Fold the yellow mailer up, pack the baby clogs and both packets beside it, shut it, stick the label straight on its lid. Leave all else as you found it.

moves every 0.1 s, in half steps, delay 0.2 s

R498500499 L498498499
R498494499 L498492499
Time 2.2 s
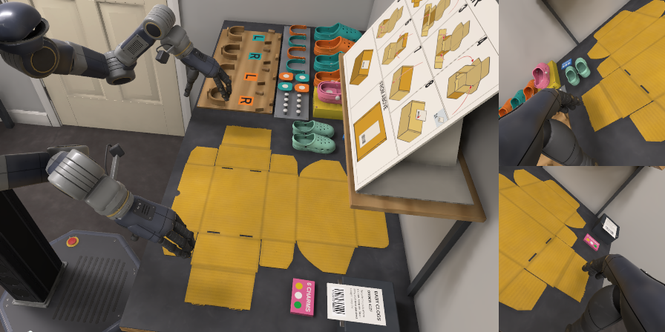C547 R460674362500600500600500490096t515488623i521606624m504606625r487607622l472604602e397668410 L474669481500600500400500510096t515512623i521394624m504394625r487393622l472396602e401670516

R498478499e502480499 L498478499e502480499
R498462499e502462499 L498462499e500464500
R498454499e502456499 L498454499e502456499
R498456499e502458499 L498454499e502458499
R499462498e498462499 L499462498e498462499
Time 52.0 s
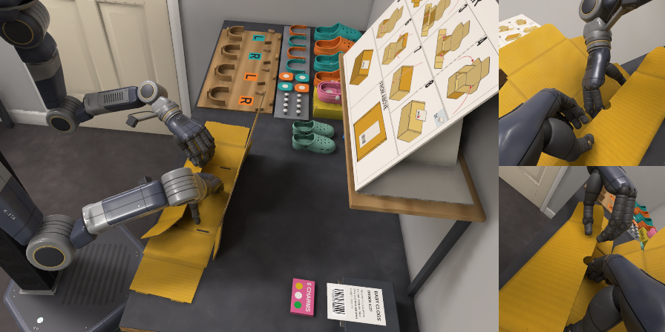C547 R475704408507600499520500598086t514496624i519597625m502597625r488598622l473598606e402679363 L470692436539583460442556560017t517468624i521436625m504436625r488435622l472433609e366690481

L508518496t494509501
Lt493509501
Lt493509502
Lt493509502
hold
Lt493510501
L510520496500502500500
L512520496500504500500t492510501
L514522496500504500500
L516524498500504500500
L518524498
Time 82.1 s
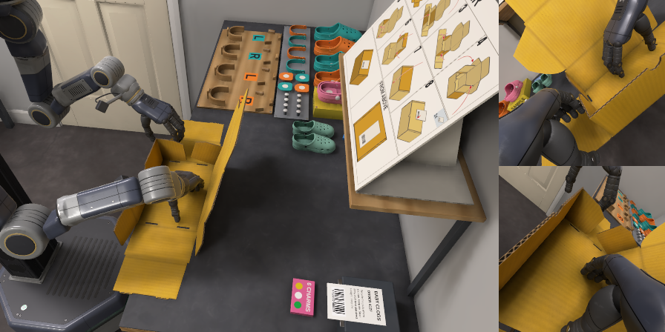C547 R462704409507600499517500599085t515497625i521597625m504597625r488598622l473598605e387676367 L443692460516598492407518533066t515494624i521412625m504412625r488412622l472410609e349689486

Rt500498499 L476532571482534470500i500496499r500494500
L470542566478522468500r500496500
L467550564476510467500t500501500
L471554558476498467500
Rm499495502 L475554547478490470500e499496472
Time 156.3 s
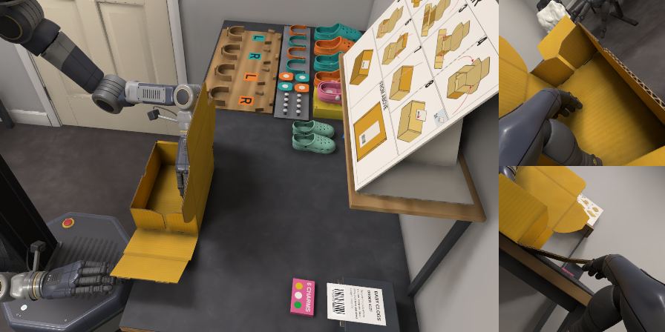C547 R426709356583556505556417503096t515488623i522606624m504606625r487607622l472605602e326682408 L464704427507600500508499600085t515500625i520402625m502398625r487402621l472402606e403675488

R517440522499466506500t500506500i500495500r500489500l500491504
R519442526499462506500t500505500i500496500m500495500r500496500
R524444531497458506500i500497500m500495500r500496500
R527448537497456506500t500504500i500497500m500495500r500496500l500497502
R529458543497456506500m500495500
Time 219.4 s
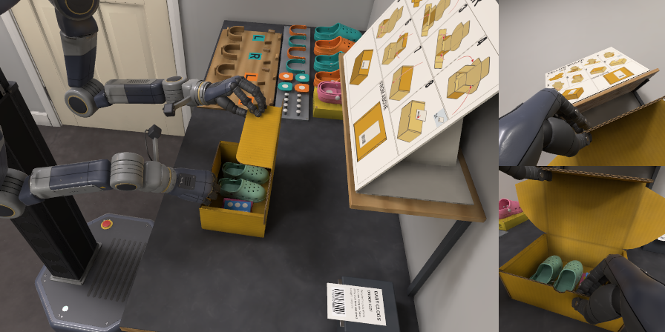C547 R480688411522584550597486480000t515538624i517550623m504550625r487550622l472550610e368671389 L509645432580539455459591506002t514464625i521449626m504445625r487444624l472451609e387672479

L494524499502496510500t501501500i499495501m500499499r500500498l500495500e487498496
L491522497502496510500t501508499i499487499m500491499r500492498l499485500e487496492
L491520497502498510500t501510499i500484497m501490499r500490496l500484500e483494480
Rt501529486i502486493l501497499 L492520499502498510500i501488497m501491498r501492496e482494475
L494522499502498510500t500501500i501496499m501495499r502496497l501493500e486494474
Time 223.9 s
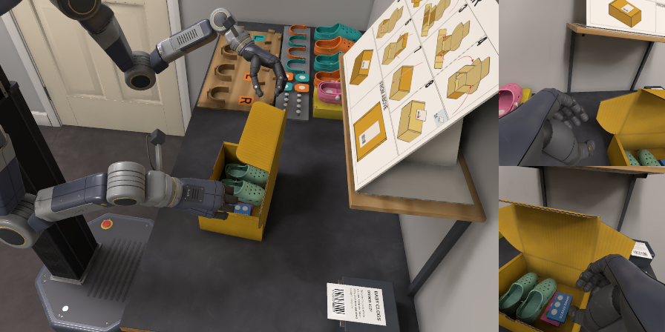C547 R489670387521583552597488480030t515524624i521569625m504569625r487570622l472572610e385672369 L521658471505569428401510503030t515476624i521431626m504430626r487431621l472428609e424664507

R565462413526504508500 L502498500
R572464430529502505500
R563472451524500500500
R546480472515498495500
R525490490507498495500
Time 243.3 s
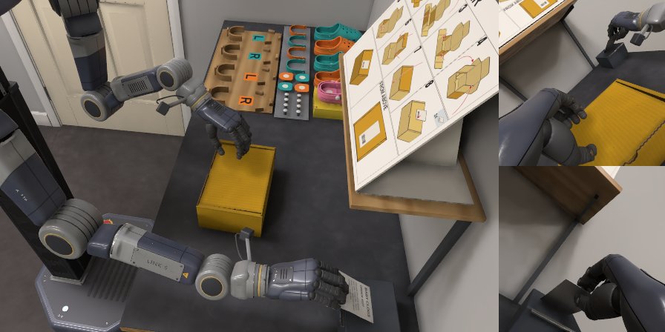C547 R548673336584553490553415493000t515544623i521556624m504557625r487556621l472555610e417661360 L495672426522595477418531548039t515481624i521427625m504427625r487428622l473425609e399672476

R457462558500500502500 L535492517499564494500t500497500i500501500m500501500
R449472571500500502500 L530496522507564493500t500499500i500500501m500500501
R446480578498500502500 L526500524511562494500i500500501
R444484582499498504500 L524504526517560495500i501500500
R445490584 L521504529522558499500i500500499m500500499
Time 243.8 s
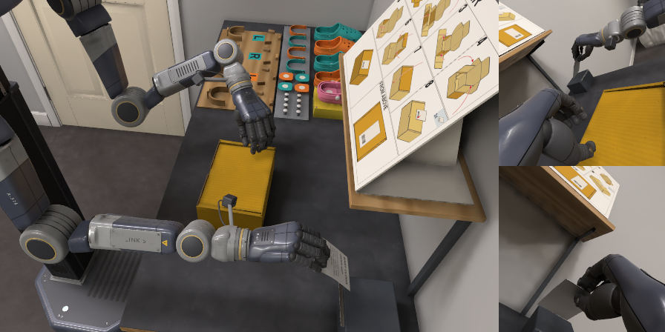C547 R537662350583555490555417494000t515544623i521556624m504557625r488556621l472555610e405666360 L507669430508594467459533585035t515478624i521428626m504428626r487428622l472426609e425664460

R445492584 L519504527522554500500
R447496585500500500500 L514504524520546501500
R447496583500502500500 L511504520516534499500
R447498585 L506502513512522500500
R449500585500502498500t500504499m500497498 L503500506508512501500
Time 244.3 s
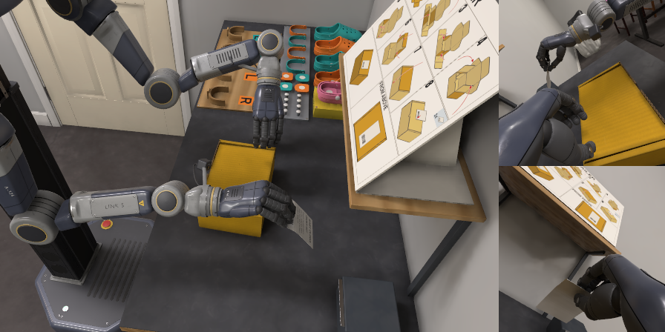C547 R523660373582557490557418494000t515544623i521556624m504557625r488556621l472555610e392672374 L512671437495599484506516599035t515478624i521428625m504428625r487428622l472426609e448651464

R451500585500504498500 L498500502
R451500587499504496500
R453500586499504496500
R454502582501504496500
R461502573
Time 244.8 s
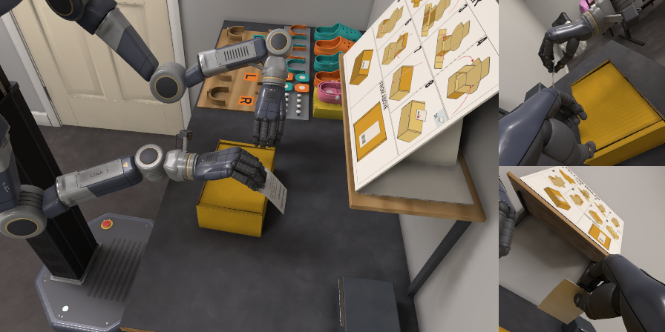C547 R509660397582555487555417492000t515544623i521556624m504556624r488556621l472555610e381672378 L513671439494599490513511598035t515478624i521428625m504428625r487428622l472426609e452647466

R469504558500502498500
R478502538
R486500525
hold
hold
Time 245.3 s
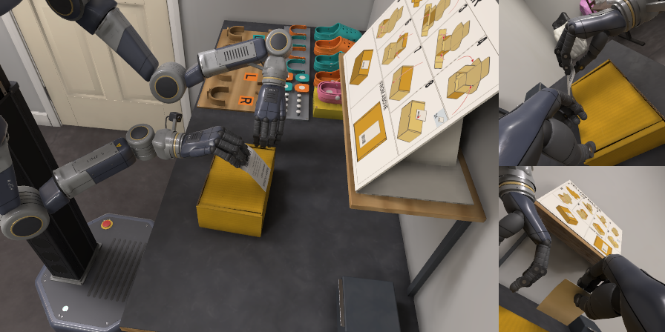C547 R501661412583554486553416491000t515544623i521556624m504556624r488556621l472555610e381672377 L513671439494599489513511598035t515478624i521428625m504428625r487428622l472426609e452647465

hold
hold
R498500500
R498498500 L498498498
hold
R500498498 L498498498
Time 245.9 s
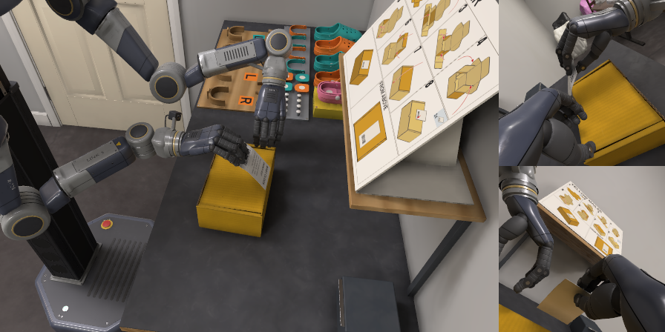C547 R500661413583554486553416491000t515544623i521556624m504556624r488556621l472555610e381672377 L513671439494599489513511598035t515478624i521428625m504428625r487428622l472426609e452648465

hold
hold
R496502501500502498500 L497498494500502500500
R494508503 L498500488
R490516504 L497502482502500500500
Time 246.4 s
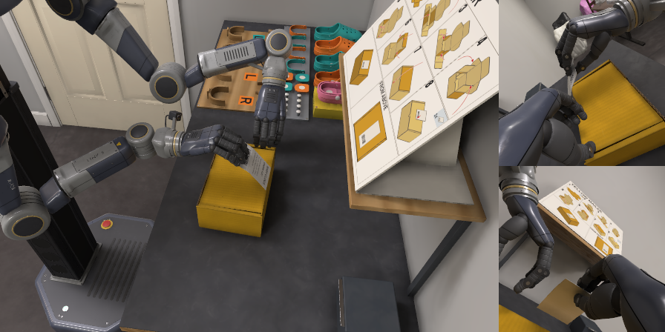C547 R501661413583554486553416491000t515544623i521556624m504556624r488556621l472555610e381672377 L513671439494599489513511598035t515478624i521428625m504428625r487428622l472426609e452647465

R488522504 L496502476504500499500
R485524505500502500500 L495502470504500497500
R485524505 L495502468504500497500
R482522503 L495504468504500499500
R478522503 L497504468504502499500
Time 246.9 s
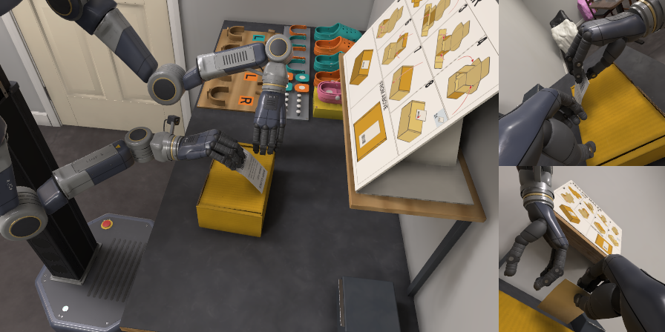C547 R498666414583553484552415490000t515544623i521556624m504556624r488556621l472555610e379672377 L512672432495600492514509599035t515478624i521428625m504428625r487428622l472426609e451647463

R476524504 L497502470
R477526506 L495502470504500499500
R481528505 L492506465504500499500
R482528503t499504499 L492508461504500499500e495496479
R486522502 L491512455506500497500e492498475
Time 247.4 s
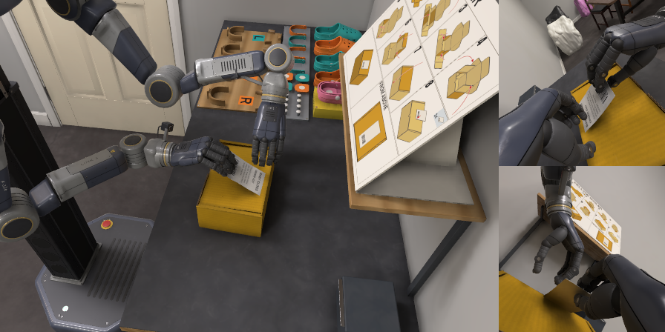C547 R493673415583553484552415490000t515544623i521556624m504556624r488556621l472555610e375672375 L512673424495600496515505599035t515478624i521428625m504428625r487428622l472426609e451646460

R488520502 L488516453506500497500e491498479
R492514499i500495499 L487520459504500499500
R494508501m500497499l500499500 L489522471502500500500
R498504500t499505498 L494522487
L497522496
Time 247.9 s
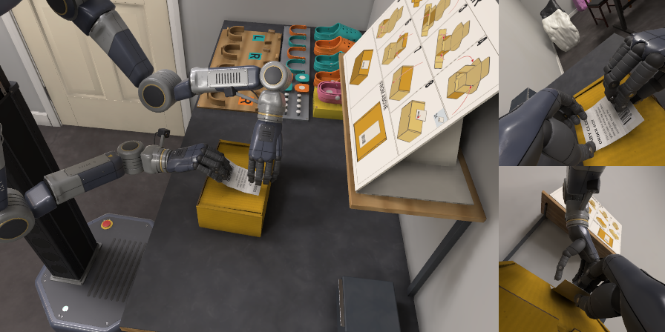C547 R490678415583553484552415490000t514544623i521555625m504556624r488556621l472555610e373672375 L509677413496600500515501599035t515478624i521428625m504428625r487428622l472426609e448646455

Rt500506498 L498520500
L498520500
L498518502m500500501
R498500500 L496520503
Lt500497500i500501500m500499501
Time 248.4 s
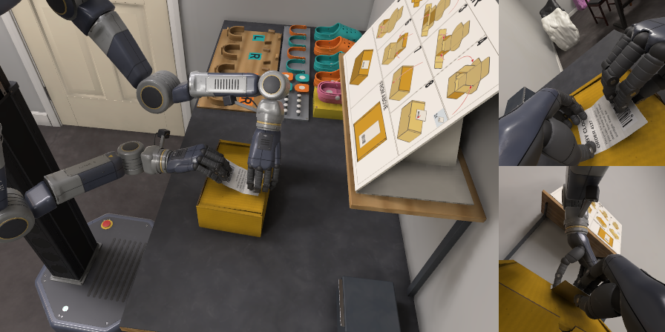C547 R490679415583553484552415490000t514543624i521555625m504555624r488556621l472555610e373672375 L509682411497600500515501599035t516479624i521428625m504428624r487428622l472426609e447647454

L498520502502500502500t500492499i500503500m500500501
Lt500490498i500504499m500501500
hold
Rt500505498 Lt500494499i500501500
Rt500502500i500499500m500499500 Lt500498500
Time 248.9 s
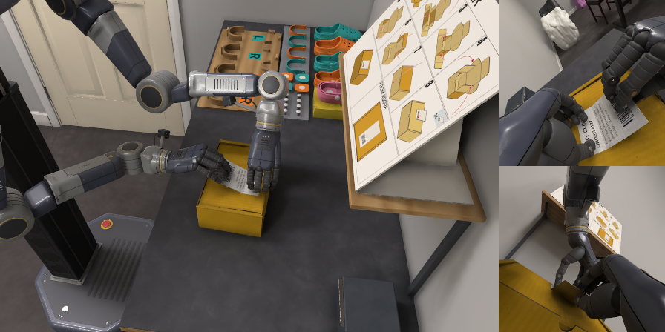C547 R490679415583553484552415490000t514543624i521555625m504556624r488556621l472555610e373672375 L509682411497600500515500599030t516475623i521431624m505429624r487428622l472426609e447647454

R498496500t500499500i500501500m500501500r500501500l500501500 Li500499501
R496494501t500498500i500502500m500502500r500503500l500503500 Lt500500501
R494494501t500497500i500504500m500504500r500504500l500504500 Lt500501501i500498501
R485494505t500496499i500505500m500505500r500505500l500505500 Lt499502501
R473492506t500493499i500503500r500503500l500507500 Lm499500501
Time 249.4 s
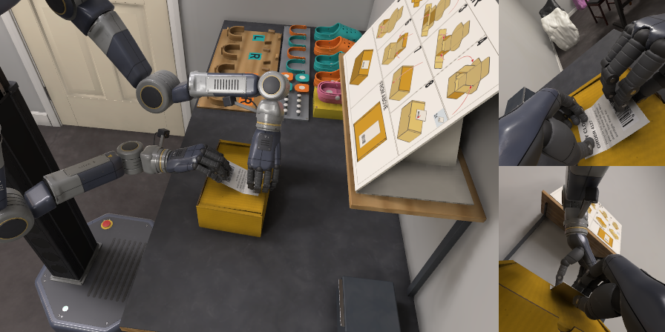C547 R490678415583553484552415490001t515540624i521557625m504557624r488558621l472556609e373672375 L509682411497600500515501599027t516473623i521432625m505429624r487428622l472426609e447647455

R465488508t499493499m500501501e474498500 Lt498503500i500497500
R461488506t499495499i500501500m500500501 Lt496504501m500498501
R458486489m500500501r500500501
R460484466 Lt497504501
R463484443 L497518505t498504501
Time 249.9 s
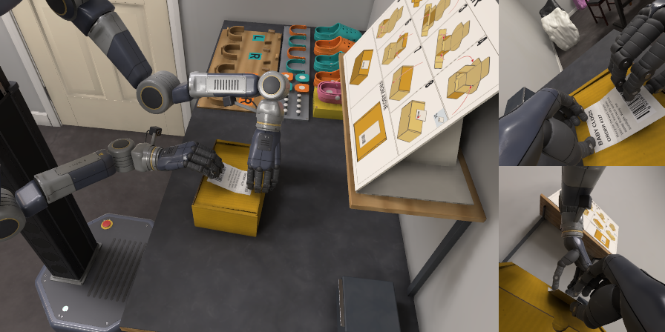C547 R483677415583553484552415490016t515530624i521561625m504561625r488561621l472564609e368671374 L509682411497600500515500599028t517473623i521430625m504430624r487428622l472426609e447647454

R466484428500496502500t500494500i500506500m500506500r500506500l500506500 L495514505
R469486420501488506500t500484499i500515500m500513500r500515500l500511500 L491502506
R470486416499480508500t500474499i500522500m500522500r500521500l500519500 L483492507
R470488412500476510500t500470498i500522501m500518501r500517500l500519500 L469488507
R470490414500472512500t500475497i500514500m500515500r500513500l501513499 L461488508t500502500i500499500
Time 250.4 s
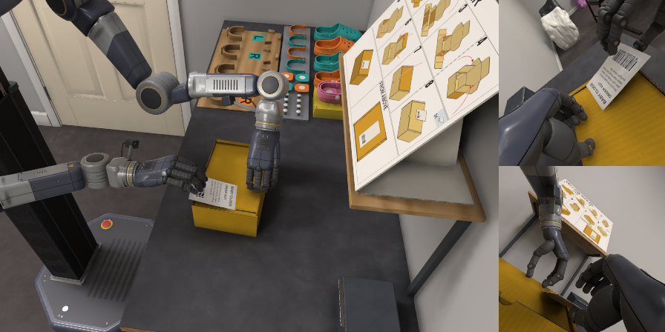C547 R474673398582556490555417493036t515520623i521571625m504570625r488572622l472572610e348664372 L509682412497600501515500599031t515475624i521429625m504429624r487428622l472426609e447648454

R471492418500474512500t502485498r500508500 L469500507
R480494436499482508500t502494499l500503499 L484508503
R493496469t500497500
R499498492500500500500t498501501
Rt497504501 L499498504
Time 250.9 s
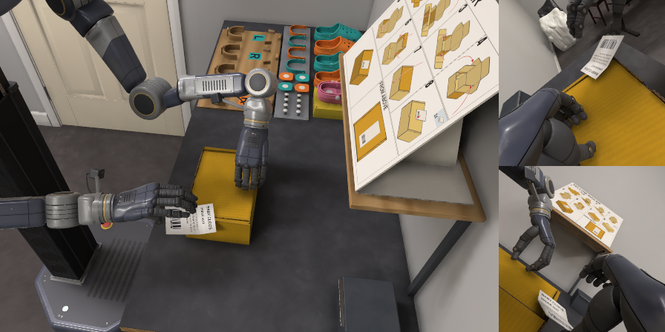C547 R467671378577564507563423507083t518491621i521589625m504589625r488589622l473588609e337652353 L502681413496600501515500599035t515478624i521428625m504428625r487428622l472426609e442653455

Rt498508501 L497498505
Rt499511501
Rt499509501
Rt499506500
R492498489500496502500t499503500 L496502503
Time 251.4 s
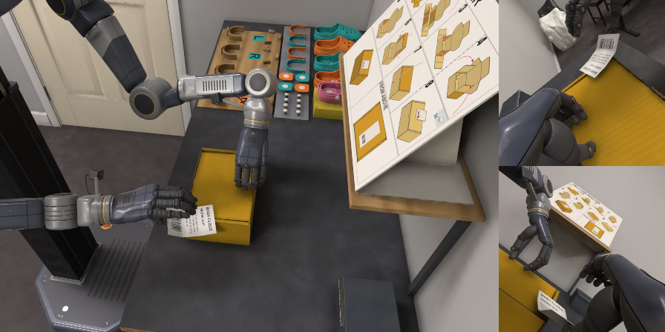C547 R467671378577563506563423506074t515500623i521589625m504589625r488589622l473591608e337651351 L502681413496600501515500599035t515478624i521428625m504428625r487428622l472426609e442653455

R480496461501486506500t499502500e507438402 L492506503
R474492441499480508500t499502500e521394355 L490510502
R485490456499486504500e524416395 L490506500m500500501
R497494484e514470463 L490498502
Rt500501501e502500498 L483490507
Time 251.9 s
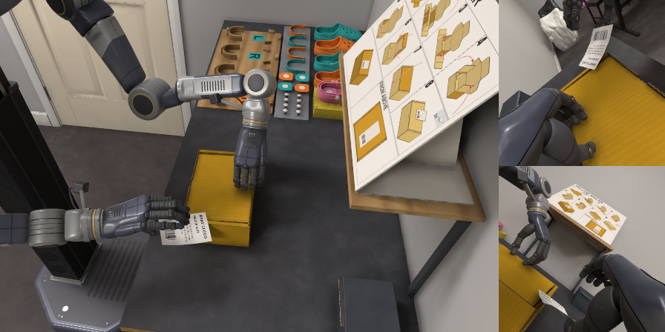C547 R463670369573567514566426513069t514506623i521589625m504589625r488589622l473591608e339638333 L501682413497600501515500599035t514479624i521428625m504429624r487428622l472426609e441653455

L473486508m500498501
L469492507
L470504505
Rt501500500 L481514505m500500499
Rt501499500 L492518503
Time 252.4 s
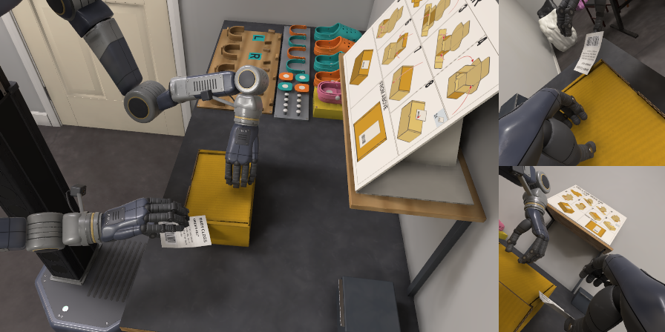C547 R464670369573567514565426513068t514507624i521589625m504589625r488589622l473591608e341634328 L495680414497600501515500599035t515478624i521428625m504428626r487428622l472426609e437656456

L498512502
R498498502t500498500 L499506504500500500500m500500501
L495498505
L489490506
L475488506
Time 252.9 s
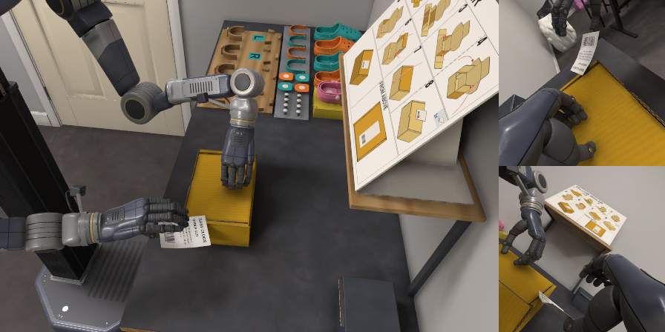C547 R463670369573567514566426513069t515505624i521589625m504589625r488589622l473591608e341634328 L494682414497600500515500599035t515478624i521428625m504428625r487428622l472426609e435658457

L465492508
L471504507
Rt501499500 L483514505
L494516503
L498512502
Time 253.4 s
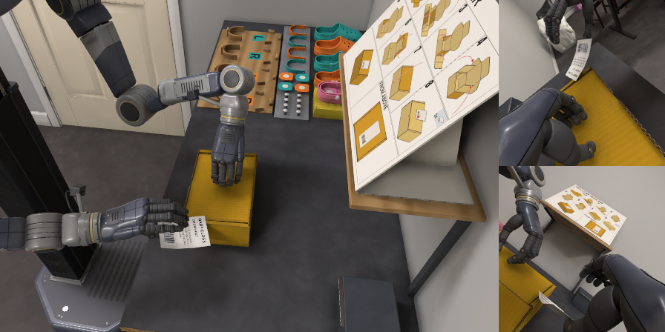C547 R463669369573567514565426513070t515505624i521589625m504589625r488589622l473591608e341634328 L488681415497600501515500599035t515478624i521428625m504428625r487428622l472426609e431661458

hold
L499512504
Rt499500500 Lm499499501
Lm499498501
hold
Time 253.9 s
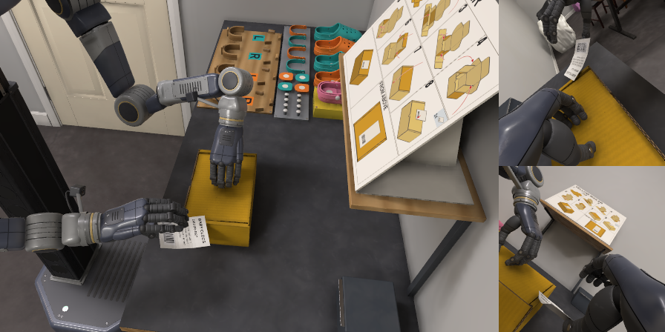C547 R463670369573567514565426513070t516504624i521589625m504589625r488589622l473591608e341634328 L487682415497600500515500599035t515478624i521428625m504429625r487428622l472426609e430661458

hold
Lm500498502
hold
R501500506
Lm500497502
Lt500500501
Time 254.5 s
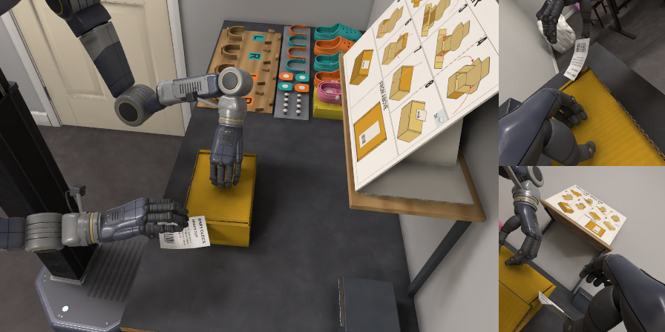C547 R463670369573567514565426513070t515504624i521589625m504589625r488589622l473591608e341634328 L487682415497600500515500599035t515478624i521428625m504429625r487428622l472426609e430661458

hold
hold
R498500502t500501500i500495500m500496500r500497500l500496501
R496502501m500495500r500496500l500495501 L500512502m500497502
R496502501i500495500m500495500l500495500 Lt500501500
R496504501i500495500m500495500r500496500l500496500 Lm499496502
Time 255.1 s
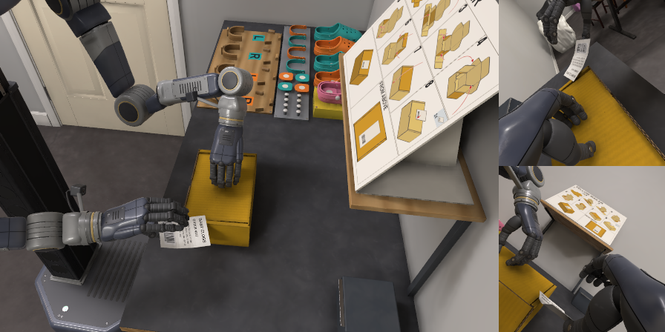C547 R463670369573567514565426513069t515504624i521588625m504588625r488589622l473590609e341635329 L487682415497600500515500599034t515478625i521428625m504429625r487428622l472426609e430661458

R496504501i500495500m500495500r500495500l500496500
R496504501i500495500m500495500l500495500 Lm499495502
R496504503i500495500m500495500r500495500 L501512504
R496504503i500495500m500495500r500495500l500496500
R496504501i500495500m500495500r500495500l500495500 Lt500500499
